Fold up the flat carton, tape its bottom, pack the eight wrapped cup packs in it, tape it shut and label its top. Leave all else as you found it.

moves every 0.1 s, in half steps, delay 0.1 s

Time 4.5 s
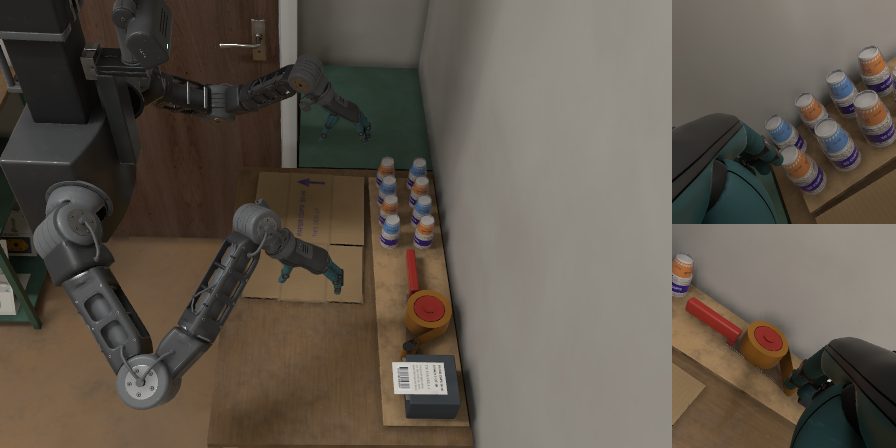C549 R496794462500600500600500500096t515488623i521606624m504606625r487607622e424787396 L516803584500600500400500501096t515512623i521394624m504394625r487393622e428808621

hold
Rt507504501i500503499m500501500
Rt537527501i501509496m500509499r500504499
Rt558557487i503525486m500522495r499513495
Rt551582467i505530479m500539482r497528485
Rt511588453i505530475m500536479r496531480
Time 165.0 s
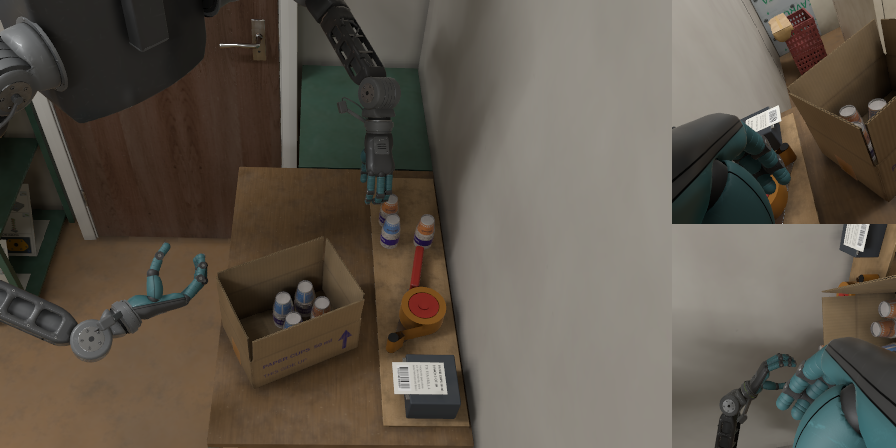C549 R436752444523455586589546500052t515513624i521581626m504581625r488581622e325725427 L528782518489599496481502598056t515489624i521418625m504418625r487417622e489708620

L569544609501436504500
L555578591502444502500
L544608571500452502500
L535628554500460500500
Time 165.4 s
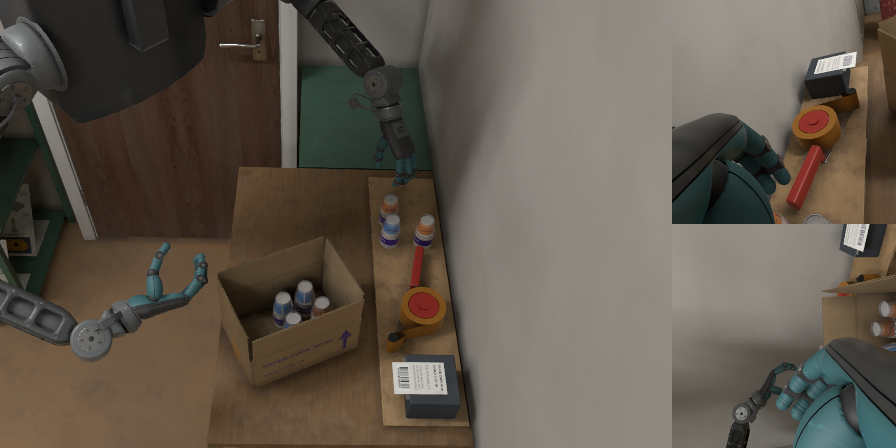C549 R436752444523455586589546500052t515513624i521581626m504581625r488581622e325725427 L543792541488599490438500579056t515489624i521418625m504418625r487417622e477709625

L524626542502466500500
L511584524502480500500
L503536507
hold
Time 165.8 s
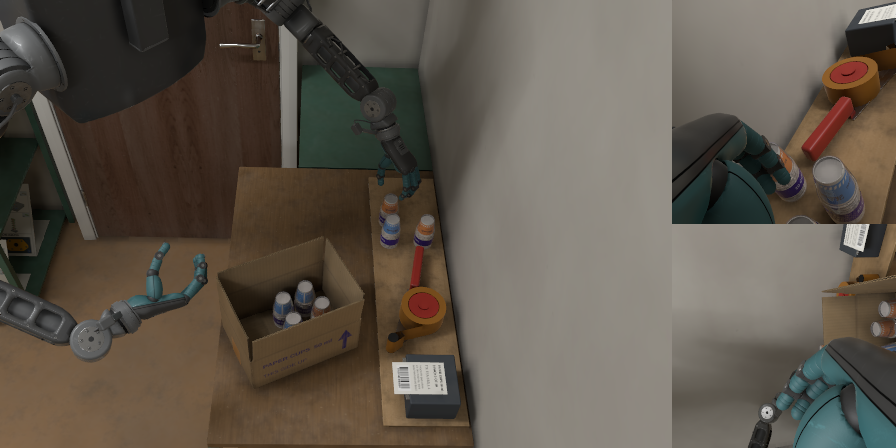C549 R436752444523455586589546500052t515513624i521581626m504581625r488581622e325725427 L548813548489599488424500565056t515489624i521418625m504418625r487417622e473721618

hold
L498524498
L498548500
L498560498
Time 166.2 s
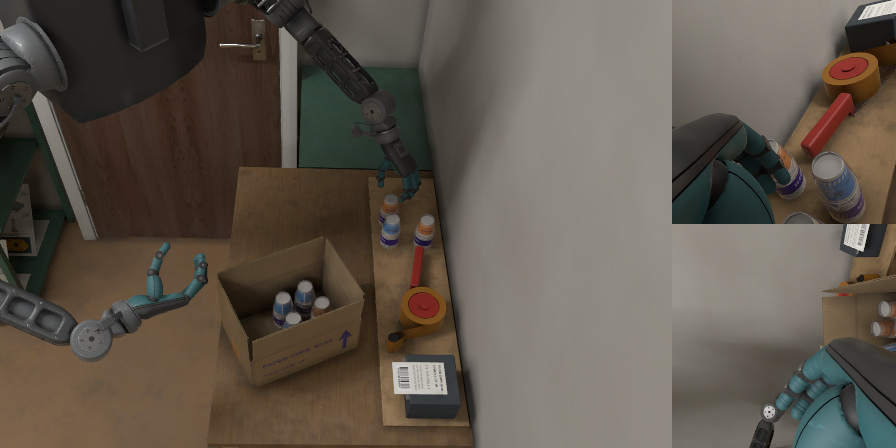C549 R436752444523455586589546500052t515513624i521581626m504581625r488581622e325725427 L548816548489599488424500565056t515489624i521418625m504418625r487417622e473722617

L498556498t500494500i500506500m500506500r500506500
L500538500t500488500i500512500m500512500r500512500
L500520502t500488500i500512500m500512500r500512500
Lt500489500i500511500m500512500r500512499
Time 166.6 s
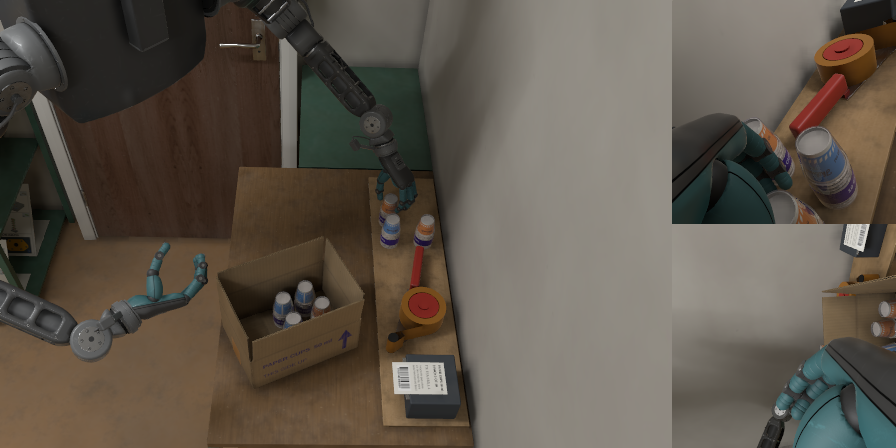C549 R436752444523455586589546500052t515513624i521581626m504581625r488581622e325725427 L548825548489599488424500565040t515482625i521426626m504426625r487425622e474726612

L500502500t500502500i500505500m500499500r500506499
Lt500498499i500501499m500501499r500505500
Lt500492498i500502499m500501499r500502500
Lt500487498i500504499m500504499
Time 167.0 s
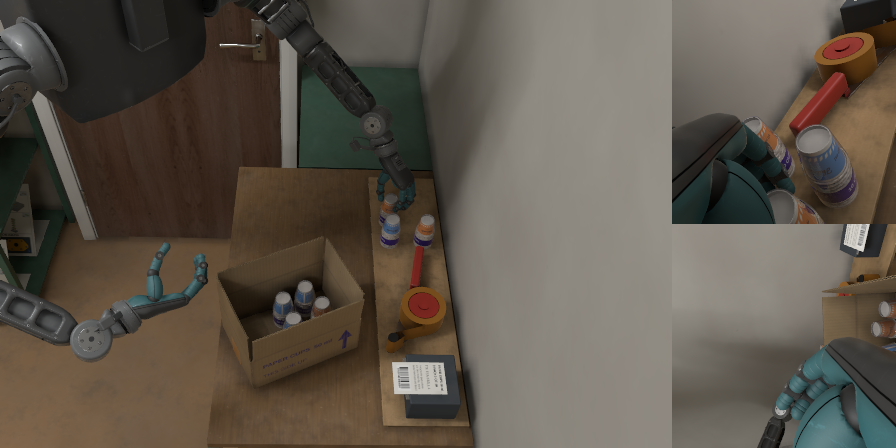C549 R436752444523455586589546500052t515513624i521581626m504581625r488581622e325725427 L548826548490599488424500565037t515481625i521431625m504427625r487434622e474726612

L500496500t500490498
L500468500t500492499r500501500
L500434498
L502396500
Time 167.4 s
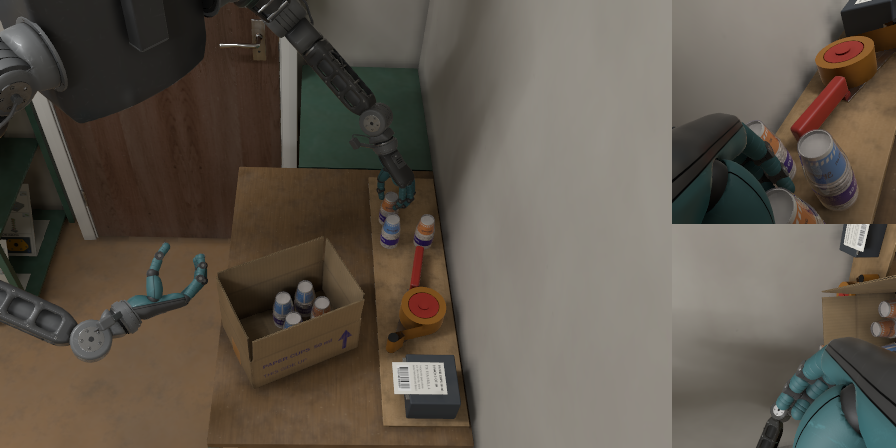C549 R436752444523455586589546500052t515513624i521581626m504581625r488581622e325725427 L547822548490599488424500565035t515479624i521430625m504427626r487435621e474726613

L498374498500502500500e481450548
L493364491500510500500t500491499
L486366482500522500500t501490498i500505499m501505499
L476370470500538500500t501489498i500506499
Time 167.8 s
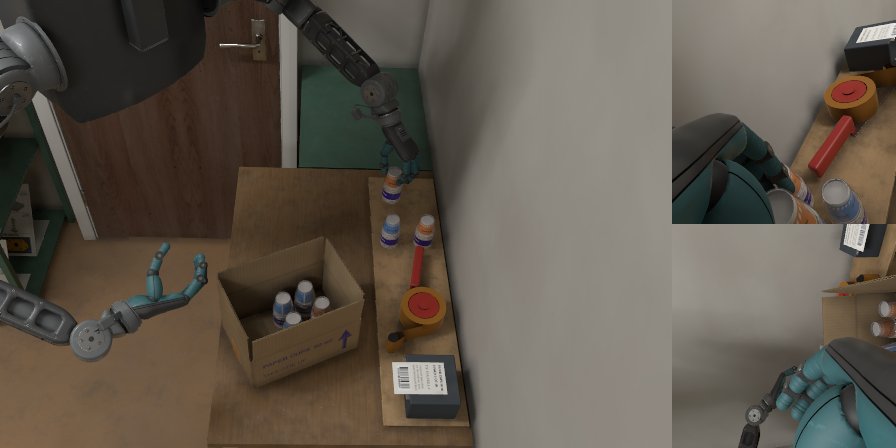C549 R436752444523455586589546500052t515513624i521581626m504581625r488581622e325725427 L547797547489599489427500568035t515479624i521431625m504427626r487435621e471716622

L463376460502552502500e530434529
L446392442502560502500e523470509
L432412427502562502500e531486496
L418446413500560502500
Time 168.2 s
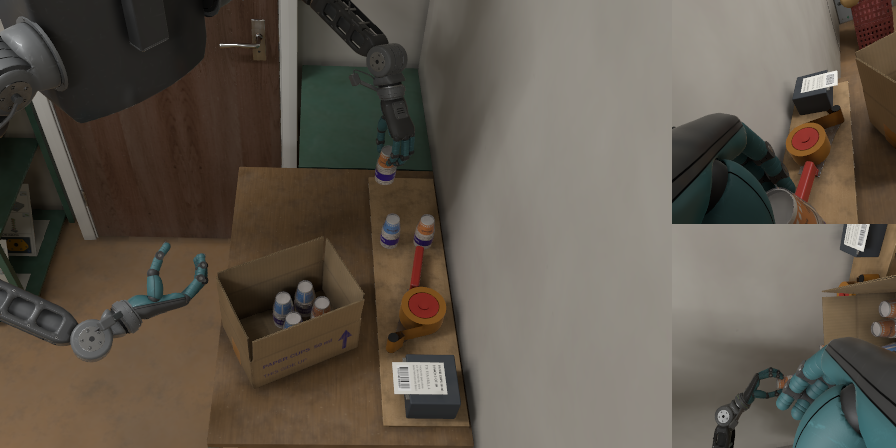C549 R436752444523455586589546500052t515513624i521581626m504581625r488581622e325725427 L538773538486599494456499590035t516479624i521431626m504427626r487435621e476704628

L411474404500558502500
L407494400500554502500
L409502402502550500500
L414504411502544500500e570516450
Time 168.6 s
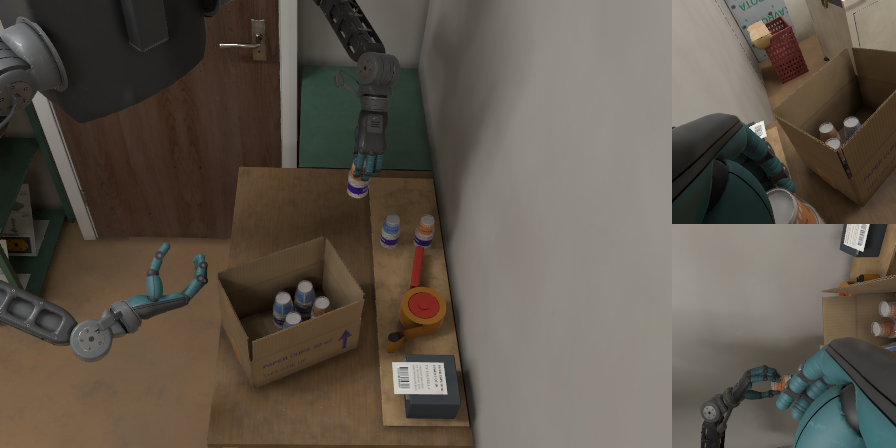C549 R436752444523455586589546500052t515513624i521581626m504581625r488581622e325725427 L519768520485599501494498600035t516479624i521431626m504427626r487435621e489701624

L419504417502542500500e529572440
L414506411500542502500e507606424
L409506404500546502500t501493499i499504499e510606406
L407504400500550500500e514596391
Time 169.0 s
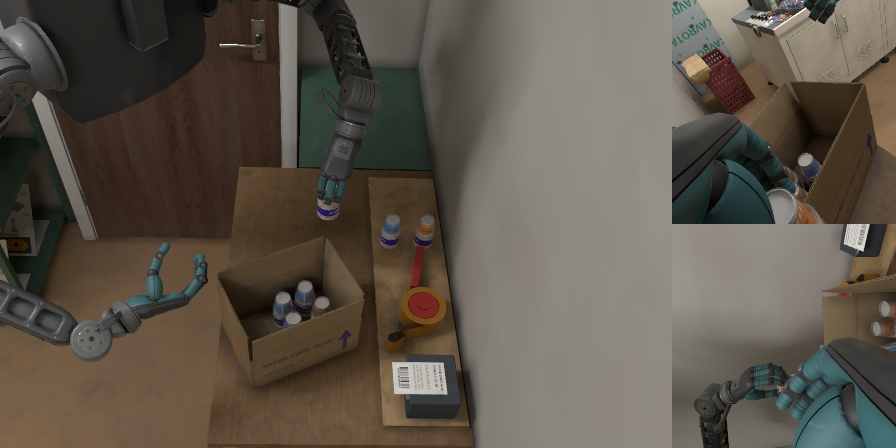C549 R436752444523455586589546500052t515513624i521581626m504581625r488581622e325725427 L501769502486599507525497597035t516479624i521431626m504427626r487435621e497711612

L406502399500550500500t501492499i499505499e512588376
L404502399502550500500t500490498e507578368
L404504399502550500500t500491499m500504499
L404504399500550500500t500490498
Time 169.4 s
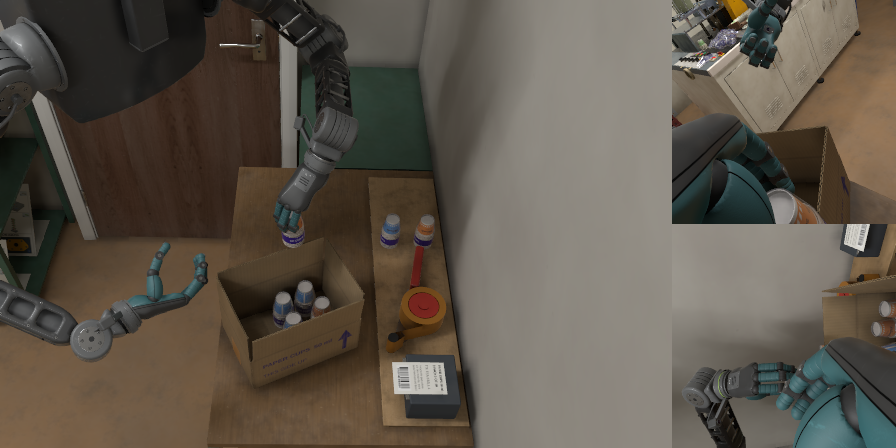C549 R436752444523455586589546500052t515513624i521581626m504581625r488581622e325725427 L482769483490599513557495582035t516480624i521431626m504428626r487435621e499730587

L404504399500550502500t500489498i500506499m500505499
L422502422502538500500
L459500460500520500500
L491500493m500505498
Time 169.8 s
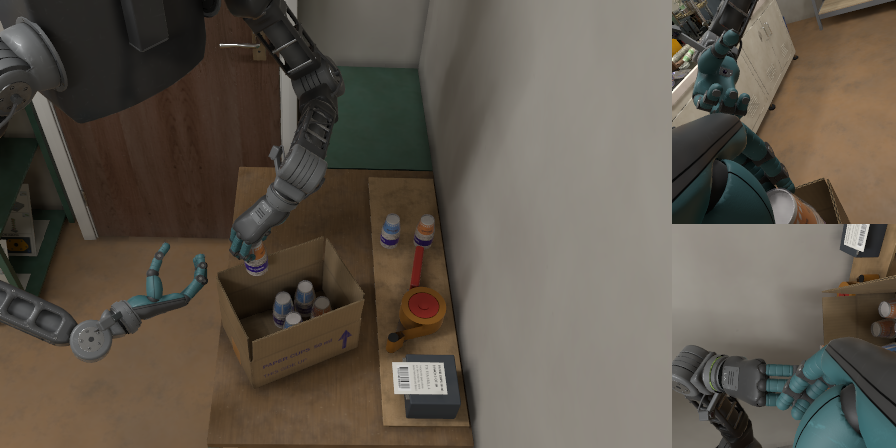C549 R436752443523455586589546500052t515513624i521581626m504581625r488581622e325725427 L465770465495599516579494561035t516479624i521431626m504428626r487435621e498737559

Lt500493499i500504499m500504499
hold
L500524498m500504499
L505564497
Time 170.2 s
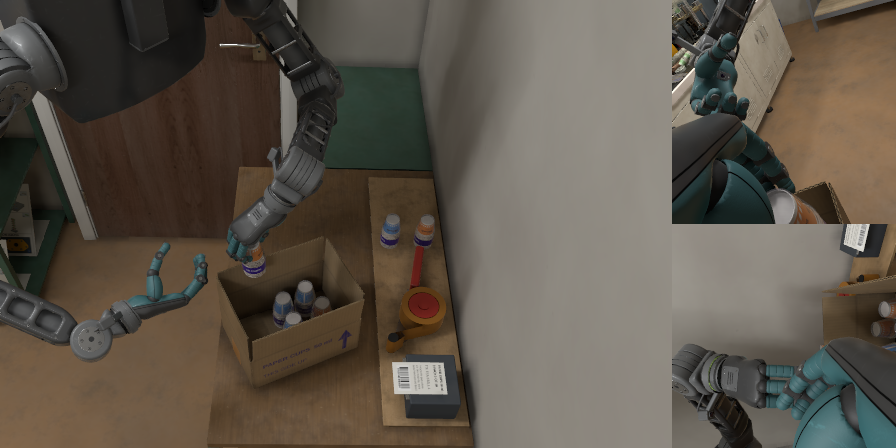C549 R436752444523455586589546500052t515513624i521581626m504581625r488581622e325725427 L464770465495599515580495560035t516480624i521431626m504428626r487435621e498738557

L503602494
L503622496
L500632500500500500500t500491499
L500636502t500490498i500505498
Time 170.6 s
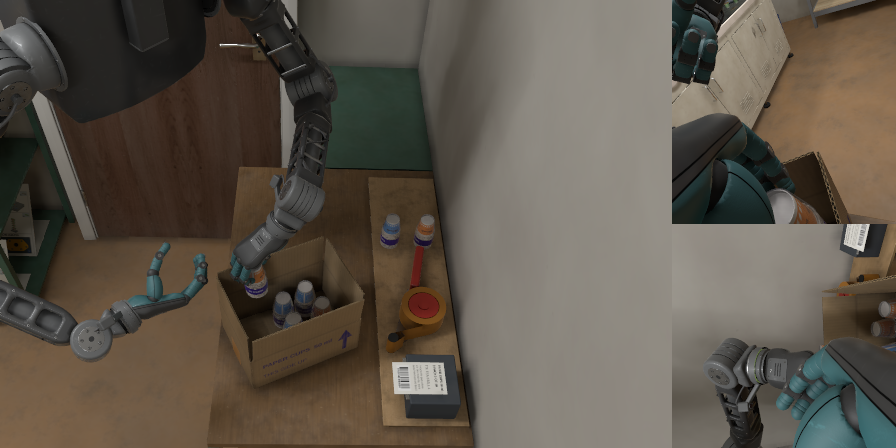C549 R436752444523455586589546500052t515513624i521581626m504581625r488581622e325725427 L465787464495599516580495560035t516480624i521431626m504428626r487435621e494740558

L500632500t500488498m500505499
L500628502i500506499
L500606502m500505498
L500574502t501489498
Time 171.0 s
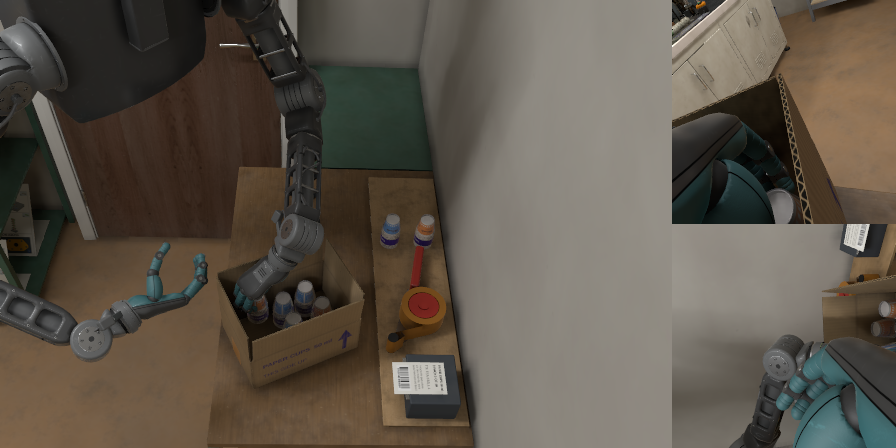C549 R436752444523455586589546500052t515513624i521581626m504581625r488581622e325725427 L465818464494599516580495560034t515479624i521431625m504428626r487435621e488743555

L500542498
L500522498
L500510500t500494499i500503499m500503499
Lt499500500i500499500m500499500
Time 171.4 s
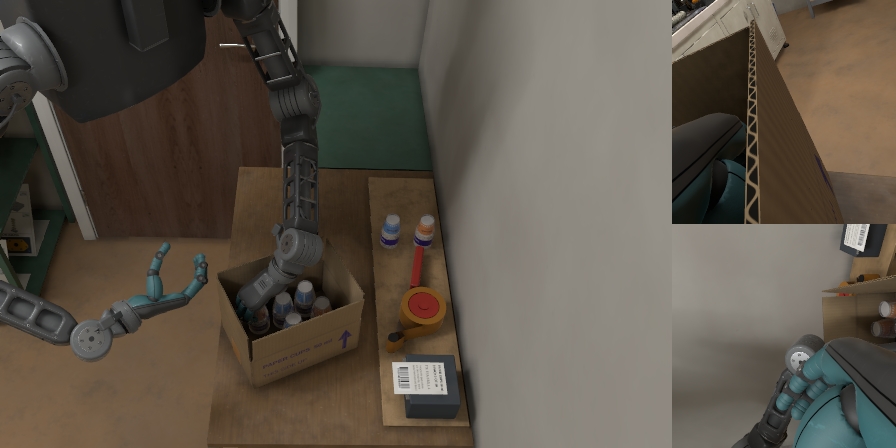C549 R436752444523455586589546500052t515513624i521581626m504581625r488581622e325725427 L465825464495599516580495560034t516480625i521432625m504428625r487435621e485744551

Lt499501500i500497500m500497501r500498500
Lt500503500i500495501m500495501r500495500
Lt500505500i500490500m500493500r500489500
Li500492500r500489500
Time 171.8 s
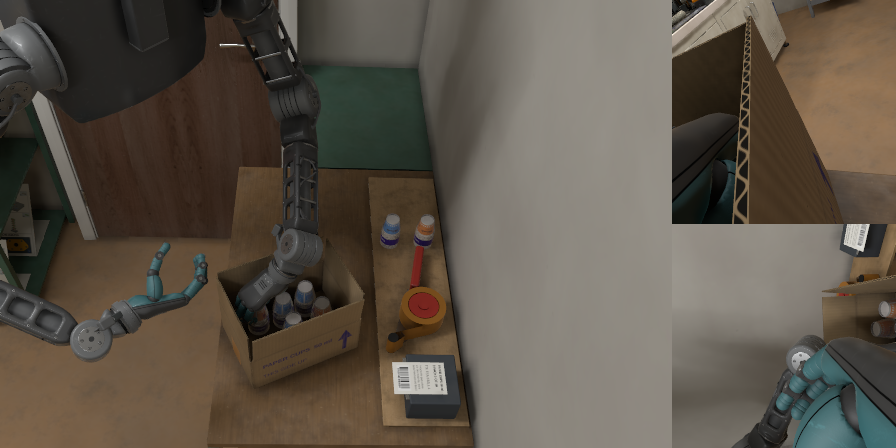C549 R436752444523455586589546500052t515513624i521581626m504581625r488581622e325725427 L465826464495599516580495560041t516483625i522428626m504425626r487432622e485744551

Lt499502500i500495500m500498500r500491500
hold
Lt500499500
L500498500t500499500i499501500
hold
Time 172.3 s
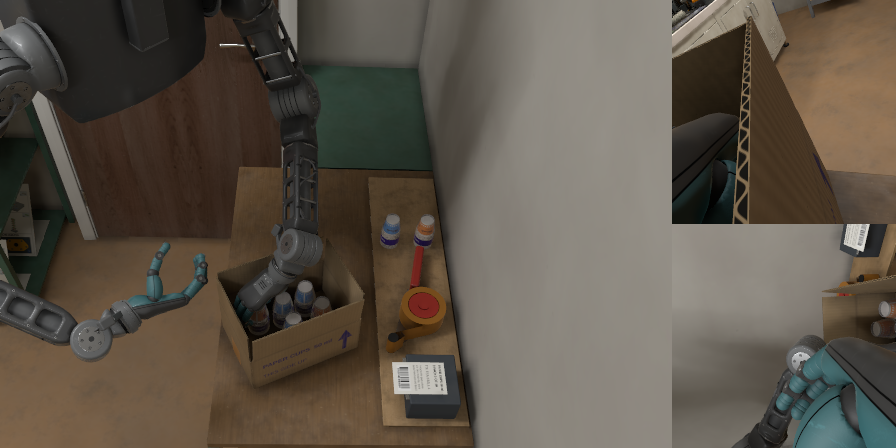C549 R436752444523455586589546500052t515513624i521581626m504581625r488581622e325725427 L465826464495599516580495560049t515486625i522421626m504421626r487421622e485744551

hold
hold
L500466500
L500428500
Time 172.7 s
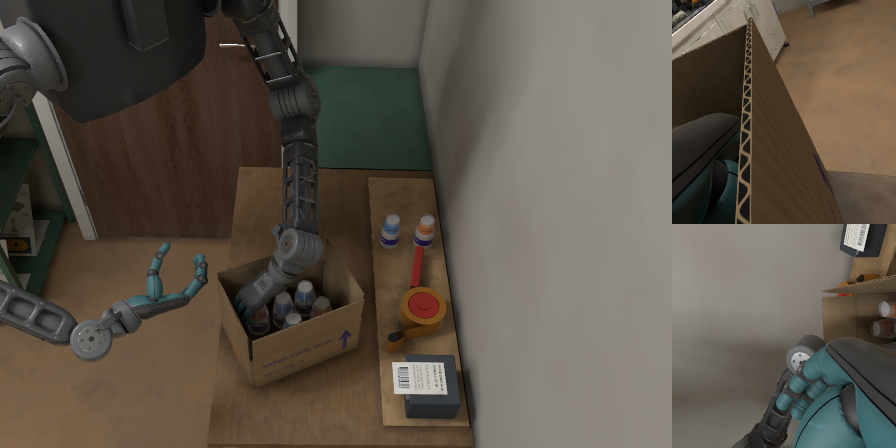C549 R436752444523455586589546500052t515513624i521581626m504581625r488581622e325725427 L465826464495599516580495560048t515485625i521422626m504421626r487421622e485744552

L502392500
L504376501
L513366508500498500500
L529370520500494500500t500504500i500496500m500496500r500496500
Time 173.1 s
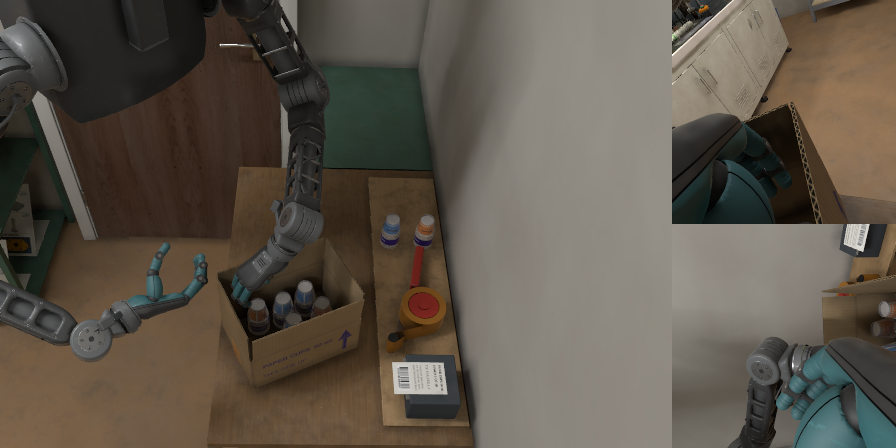C549 R436752444523455586589546500052t515513624i521581626m504581625r488581622e325725427 L465803465495599515580495560048t515485625i521422626m504421626r487421622e490742557

L553386540500486500500e535476554
L573406553500478500500e532472569
L593442566500470500500e528466587
L608476574500466500500e520460596
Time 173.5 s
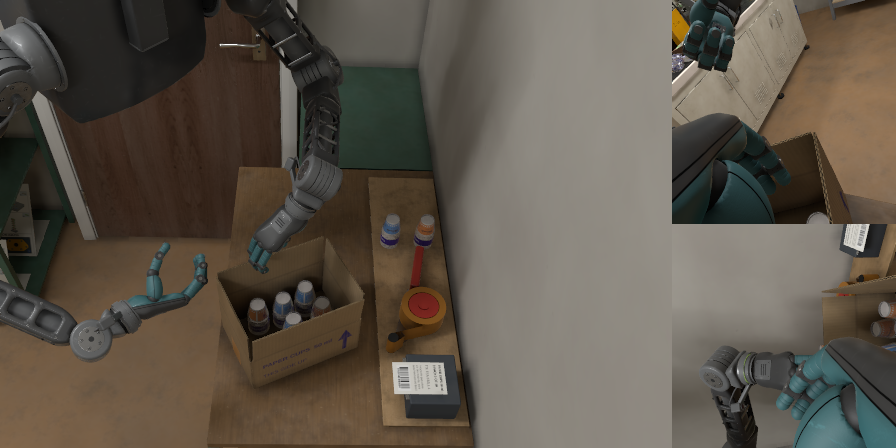C549 R436752444523455586589546500052t515513624i521581626m504581625r488581622e325725427 L477781473494599514572495569055t515488625i521418626m503418626r487418622e497737568

L616498578498462500500
L618504578498460498500
L618504578498460498500
L618504578498462498500
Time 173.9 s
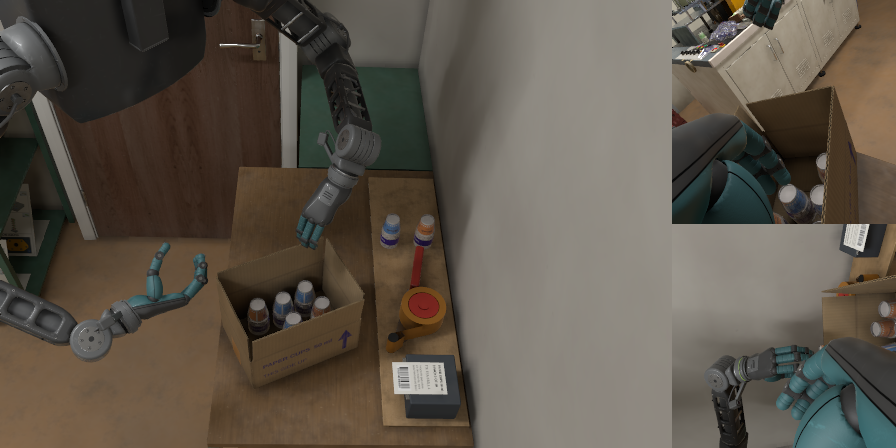C549 R436752444523455586589546500052t515513624i521581626m504581625r488581622e325725427 L500780488491599510551496586055t515488625i521418626m503418626r487418622e501728587

L618504576496462497500
L618504576497460495500
L616502578497460495500
L616504578498460498500
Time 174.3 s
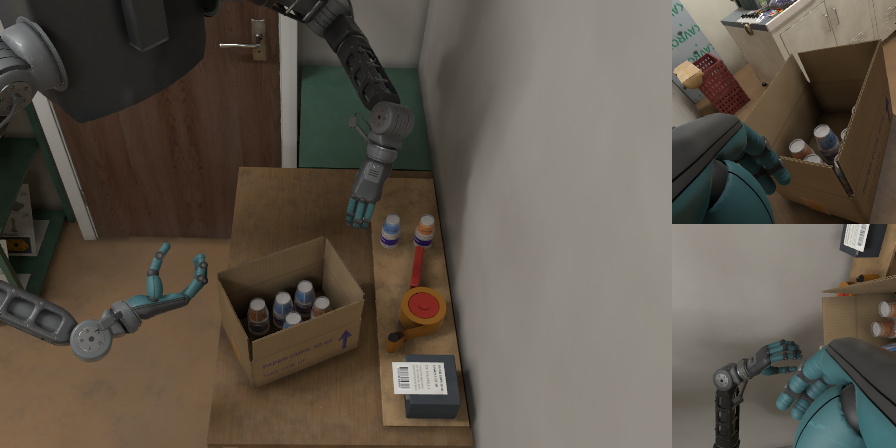C549 R436752444523455586589546500052t515513624i521581626m504581625r488581622e325725427 L524781503490599505525497597055t515488625i521418626m503418626r487418622e502718602

L616504578498462498500
L614508575498462498500
L611526573498462498500
L603550568498462498500
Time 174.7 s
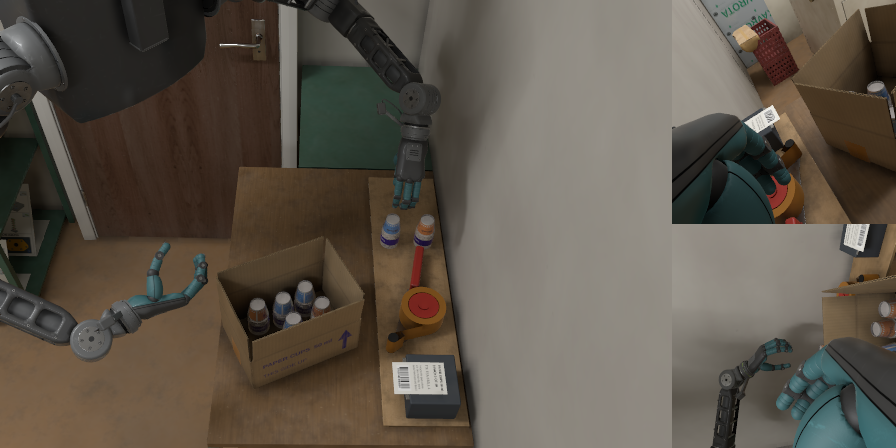C549 R436752444523455586589546500052t515513624i521581626m504581625r488581622e325725427 L548782518490600501498499600055t515489625i521418626m503418626r487418622e501711609

L587580557498464498500
L570604547498468498500
L553624536500474498500
L540622528500478498500
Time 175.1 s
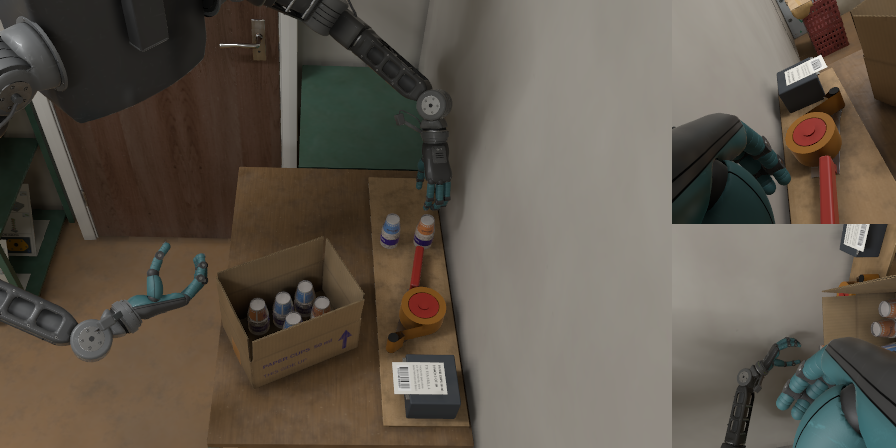C549 R436752444523455586589546500052t515513624i521581626m504581625r488581622e325725427 L566799529491600497474501597055t515489625i521418626m503418626r487418622e499718604

L522580515502486498500
L508532503
L502504498
hold
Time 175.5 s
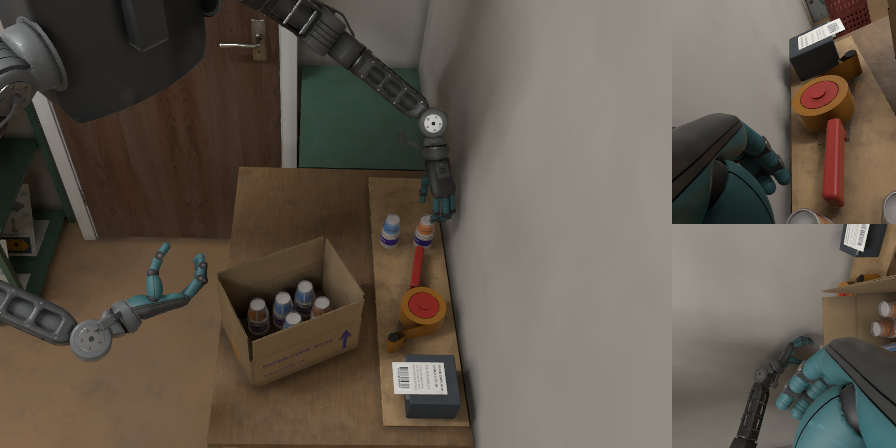C549 R436752444523455586589546500052t515513624i521581626m504581625r488581622e325725427 L570813532492600497466500594055t515489625i521418626m503418626r487418622e498726595

L498506498
L500524498
L500546500
L498558500
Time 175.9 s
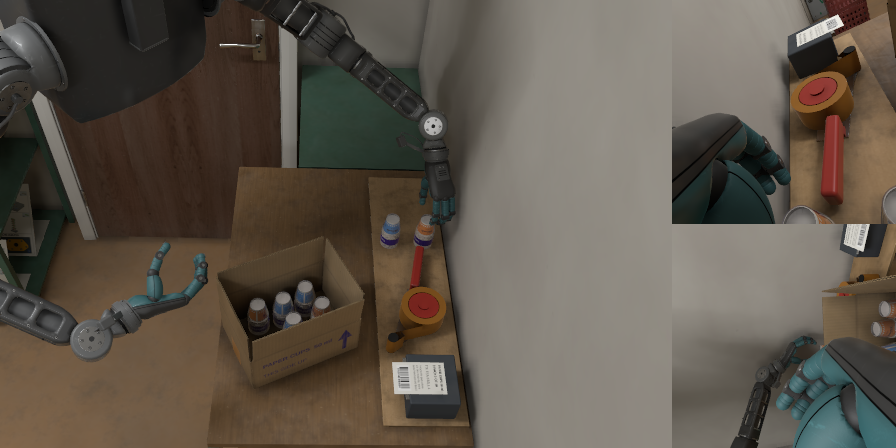C549 R436752444523455586589546500052t515513624i521581626m504581625r488581622e325725427 L570816531492600497466500594055t515489625i521418626m503418626r487418622e498727594

L498558500t500493500i500505500m501506500r500506500
L500540500t500487500i500511500m501512500r500512500
L500520500500500500500i500512500m500512500r500512500
Lt500489500i500512500m500512500r500511500
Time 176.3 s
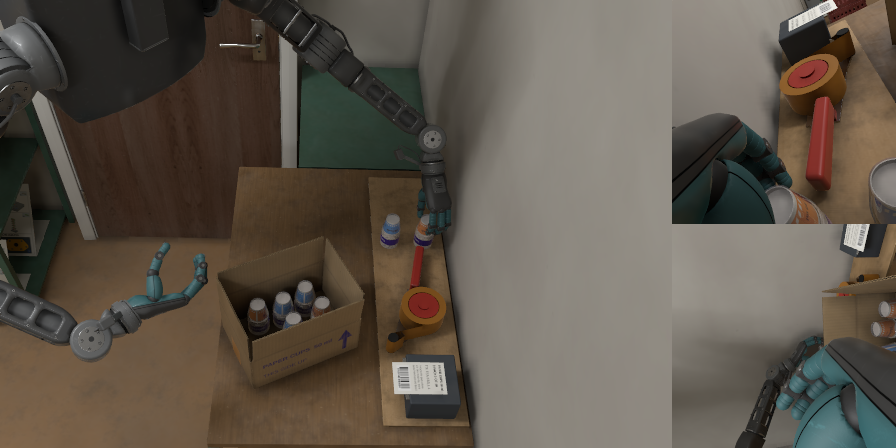C549 R436752444523455586589546500052t515513624i521581626m504581625r488581622e325725427 L570826531492600497467500594040t515480625i521425626m504425626r487426622e498731586

Lt500498499i500501499m500501499r500504500
L498502502t500493498i500502498
Lt501488497i500503498m500501498
Lt501490498
